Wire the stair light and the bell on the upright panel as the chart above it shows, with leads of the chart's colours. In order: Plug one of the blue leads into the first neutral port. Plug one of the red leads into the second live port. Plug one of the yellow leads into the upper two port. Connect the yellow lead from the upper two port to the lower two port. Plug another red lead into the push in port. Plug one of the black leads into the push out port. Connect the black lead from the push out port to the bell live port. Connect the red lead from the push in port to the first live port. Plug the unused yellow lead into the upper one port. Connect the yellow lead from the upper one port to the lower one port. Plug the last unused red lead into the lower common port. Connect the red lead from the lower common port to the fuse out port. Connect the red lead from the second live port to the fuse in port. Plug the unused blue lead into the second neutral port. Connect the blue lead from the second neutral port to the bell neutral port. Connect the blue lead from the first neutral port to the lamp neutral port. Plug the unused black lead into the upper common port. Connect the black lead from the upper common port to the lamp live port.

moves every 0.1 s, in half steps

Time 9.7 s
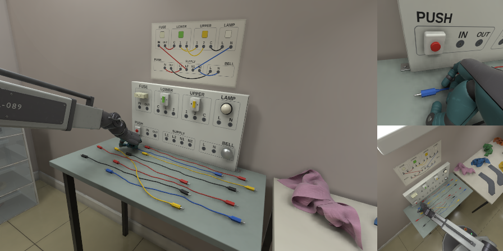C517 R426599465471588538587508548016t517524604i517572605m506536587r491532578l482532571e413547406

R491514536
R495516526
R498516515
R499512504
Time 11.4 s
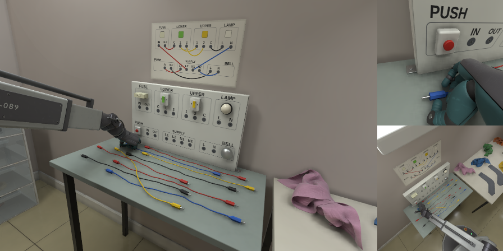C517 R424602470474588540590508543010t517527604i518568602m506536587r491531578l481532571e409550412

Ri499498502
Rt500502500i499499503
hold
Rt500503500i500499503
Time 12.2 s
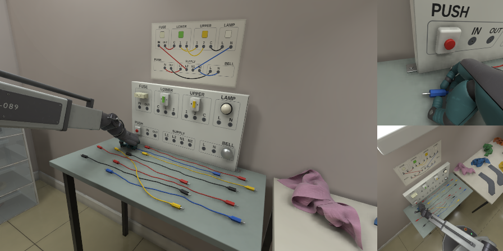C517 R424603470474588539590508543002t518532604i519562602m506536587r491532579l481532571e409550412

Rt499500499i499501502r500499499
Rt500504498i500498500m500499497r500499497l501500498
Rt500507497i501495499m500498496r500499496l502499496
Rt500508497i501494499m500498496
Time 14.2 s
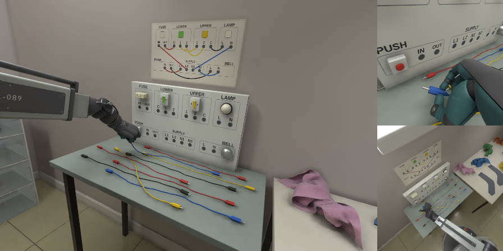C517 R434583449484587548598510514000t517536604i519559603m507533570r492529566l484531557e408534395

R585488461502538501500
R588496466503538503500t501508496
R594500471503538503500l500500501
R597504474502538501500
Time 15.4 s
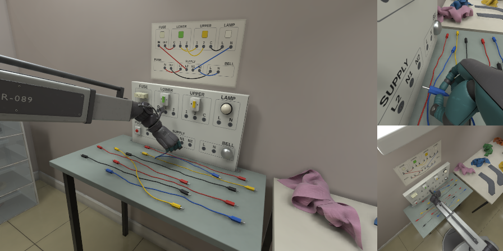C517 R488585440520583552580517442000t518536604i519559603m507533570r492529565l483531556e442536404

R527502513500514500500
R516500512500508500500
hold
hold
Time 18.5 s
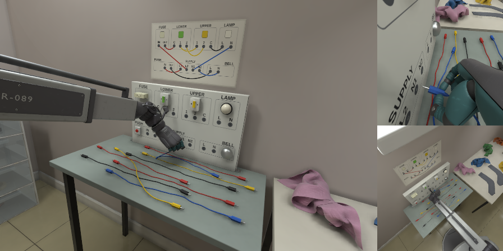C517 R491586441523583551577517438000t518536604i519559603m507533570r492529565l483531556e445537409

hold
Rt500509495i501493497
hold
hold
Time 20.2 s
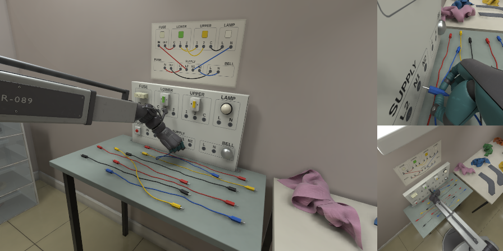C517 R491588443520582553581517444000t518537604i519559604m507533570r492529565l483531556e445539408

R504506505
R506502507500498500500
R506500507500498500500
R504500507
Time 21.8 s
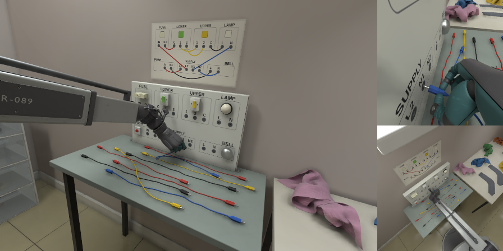C517 R492588445519582554582517445000t518537604i519559604m507533570r492529565l483531556e447539409

R502494499t500510494i501490494
R501488498t501515491i502486490m500500501
R504484499t502517489i504484489
R504486501m501500500
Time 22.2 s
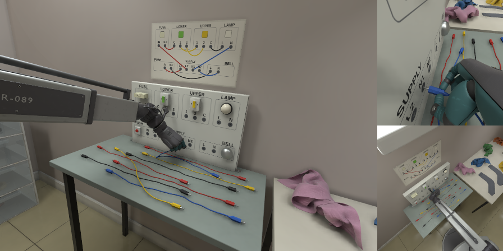C517 R492586444519582554582517445000t517537604i519558603m507533571r492529565l483531556e447538409

R505490505t503518488i503485490m500500499
R507496510
Rt503518488
hold
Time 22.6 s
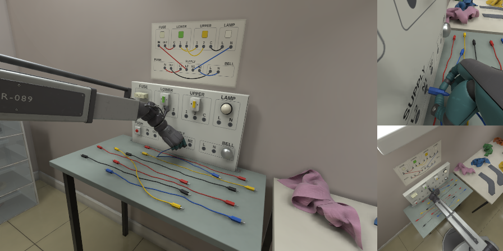C517 R493585445519582554582517445000t517537604i519558603m507533570r492529565l483531556e447537410

hold
R503498503
Rt502513491i502489493m500500503r500501502l500500502
Rt501504497i500497499m500502510r500501506l500500505
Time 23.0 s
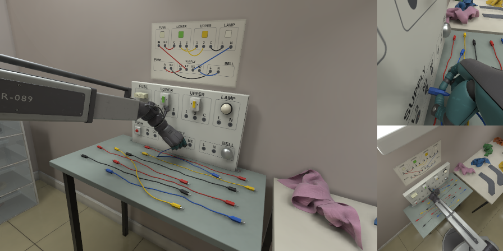C517 R493585446519582554582517445000t517537604i521558603m507533571r492529566l483531557e447537410

R502500501t501497500i499503502m500503512l500500511
R501502498t501496500i497504501m500504510r499502511l499501512
R500502492i498504501m499502508r499502508
R498502486m500501503r499502504
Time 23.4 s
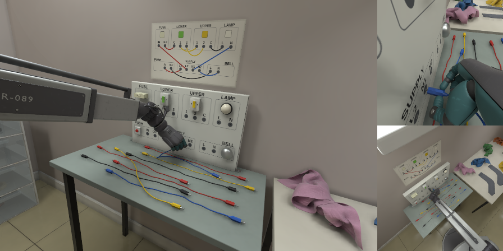C517 R492585445519582554582517445001t517533604i518562604m506536584r491531577l482531569e447537409

R498502484t501502500i500498500m500500504r500501501l500501503
R498504486t500505500i501495499m500500502
R499502488
Ri501495499
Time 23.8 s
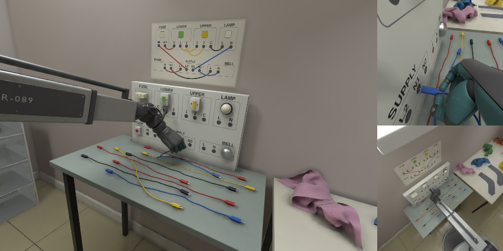C517 R492586442519582554582517445000t517537604i519558604m506536587r491532578l482532570e446537406

R504500499i501495499
Rt500496500
R502500501t500498499i500499499
Rt501504497i501495497m500500498r500499498l501500499
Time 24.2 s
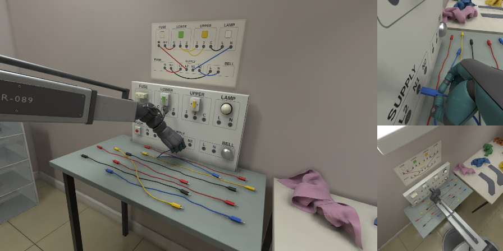C517 R492586442519582554582517445000t517536604i520555603m506536587r491532578l482532570e446537406

Rt501511495i501492495m500498496r500499496l501499497
Rt501508497i501494497m500498496l502499496
R502500501t501506497m500498496r500499496l502499496
R504500505t502507496m500498496r500499496l502500496
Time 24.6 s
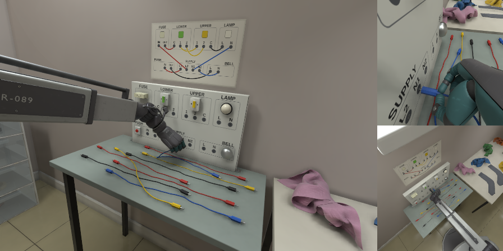C517 R492586442519582554582517445000t516538604i520553602m506534582r492531574l483531566e446537406

R507500509t502508496i501495497m500499496r500499496l501499496
R507498510t502509495i501493496m500499496r500499496l501499496
R508498512t503510494i501492495m500499496r500499496l501499496
R507500517t503511493i501491495m501499496r500499496l501500497
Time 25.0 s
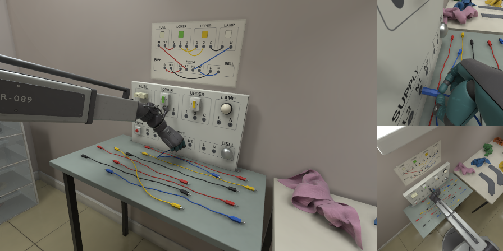C517 R492585443519582554582517445000t515538604i520553602m506533577r492529570l484530561e447537407

R507500517t504512492i502490494m501499496r500499496
R508502514t504514491i502489493m500499496r500499496l500501499
Rm500500496r500500496l500501499
R506502513r500500496l500501499
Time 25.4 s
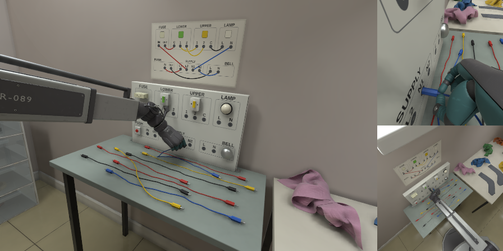C517 R493585444520582554582517445000t515539604i520553602m507532572r492529567l483530558e447537408

Rm500501498l500501499
hold
Rm500500498r500500497
R506504513m500500499
R502504506t504509494i501494496m500500503r500500502l500500502
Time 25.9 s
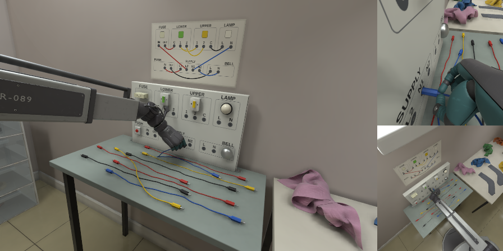C517 R493585444520582554582517445000t515539604i520553602m507532570r492529564l483531557e447537408

R498506499t502500499i499504501m500502509r499501507l500500508
R496504495t501493500i498512503m499501513r499502512l500500510
R496500495t502491501i498513503m499502512l500501510
R497496490t501491502i498512503m499501506r500502506
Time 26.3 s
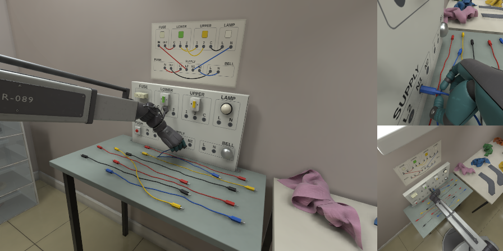C517 R492585443519582554582517445003t517532604i518564604m506534584r491531576l482531567e446537407

R496492485t501499500i500501501m500501503r500501503l500502505
R493490477498506501500t500499499i499501500m500501502l500501502
R492488471498512501500t500498499i500501500m500501502l500501502
R492490465499520502500i499502500
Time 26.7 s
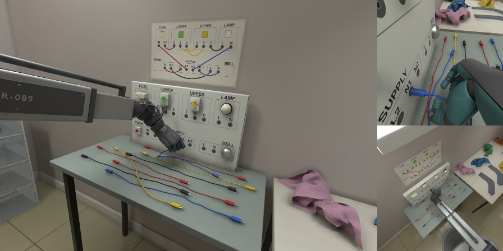C517 R490583437522582552578517440007t518529604i518566605m506535586r492531578l482532570e444535404

R492496459497528503500m500501501
R495500452496532501500m500501501
R495502447496536501500
R497504447495538504500
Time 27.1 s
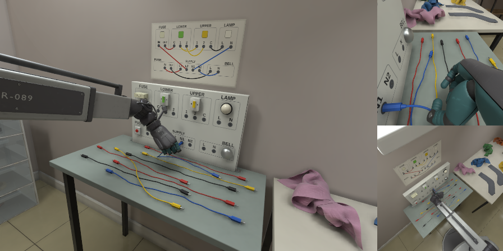C517 R489583426533584543561516422009t518528604i518567605m506536587r492531578l482532570e442534403

R500508448495538504500
R500510448494538502500
R500512448494538502500
R502512449495538504500
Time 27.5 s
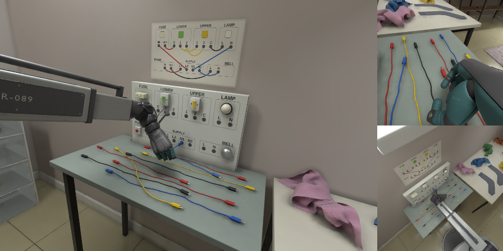C517 R488585415542586530536514408009t518528604i518567605m506536587r492531578l482532570e443535403

R505514451495538504500
R506516455494538502500
R506518455494538502500
R507522459497536503500
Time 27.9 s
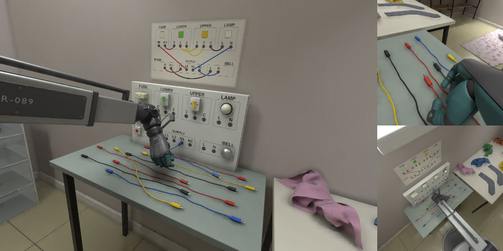C517 R489589404547587514508512401009t518528604i518567605m506536587r492531578l482532570e448538403

R509524464497534503500
R511522472497530503500
R513520480496524501500
R511518487496516501500
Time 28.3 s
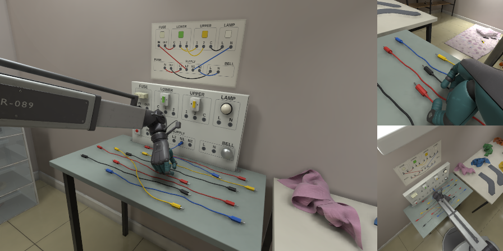C517 R491593398548588502488509401009t518528604i518567605m506536587r492531578l482532570e454542404

R510516493499510502500
R507510496
R504504499500502500500
hold
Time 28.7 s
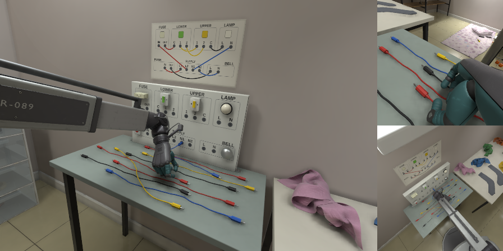C517 R492595397548588501484509402009t518528604i518567605m506536587r492531578l482532570e457544404

hold
R512502497500496500500t500499500i500501500
R522506496500494500500
R529510494500490500500
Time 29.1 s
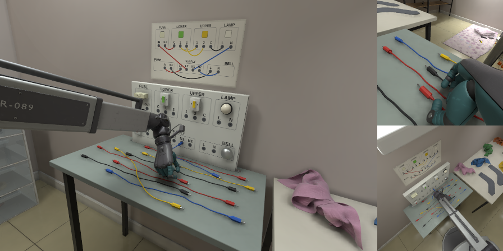C517 R495596397548588502487509401010t518527604i518568605m506536587r492531578l482532570e458545404

R534514495500488500500
R529520494500492500500
R522524496
R514520498
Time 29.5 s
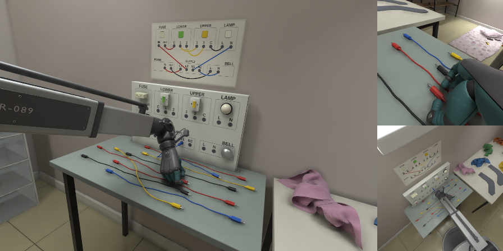C517 R501601396547588504492509401011t518527604i518568605m506536587r492531578l482532570e462549402

R508516498
R504514499
R502514499t500502500i500499500
R502514501t500505500i500496501
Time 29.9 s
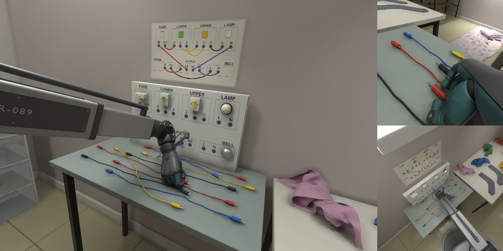C517 R501602395548588504492508401009t518528604i518566603m506536587r492531578l482532570e463551402

hold
Rt500504500i499503503
Ri499504502
Rt500502500
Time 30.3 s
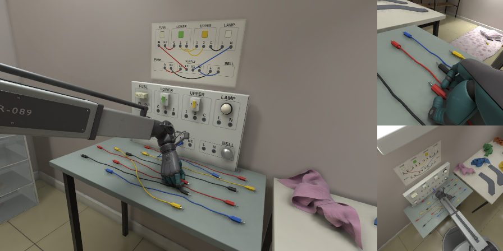C517 R501603395548588503492508401004t518533604i519565603m506536587r492531578l482532570e463551402

Rt500502500
Rt500503500
R501510502t500503500
hold
Rt499502500
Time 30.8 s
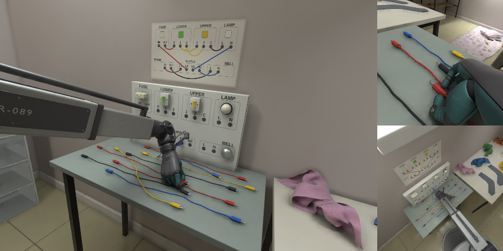C517 R501603395548588504492508401000t518536604i519566602m506536587r492531578l482532570e463551402

hold
Rt499502500
hold
hold
